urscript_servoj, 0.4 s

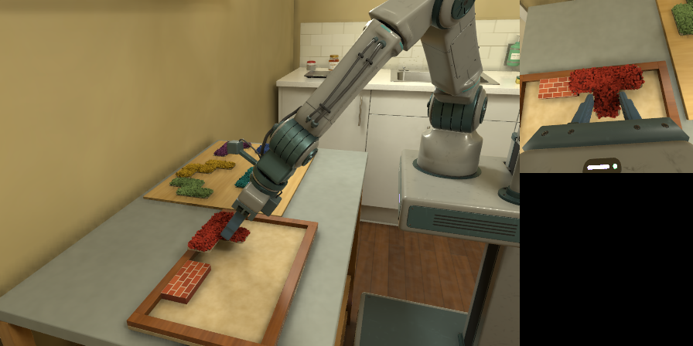R joints -73 44 -27 101 -26 19 79, 496 426 73, 55 3 -83, 1 -100 -2, 47. Torso joints 495. Base. Camera 222 1031 469, 31 -87 -39, -95 -32 -2
servoj([-1.2727, 0.7628, -0.4682, 1.7627, -0.4456, 0.3357, 1.3737])
rq_move(146)
set_torso([0.495])
set_base([0.000, 0.000, 0.0000])

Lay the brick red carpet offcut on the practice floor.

servoj([-1.2742, 0.7692, -0.4710, 1.7642, -0.4458, 0.3275, 1.3780])
rq_move(168)
set_base([0.000, 0.000, -0.0002])
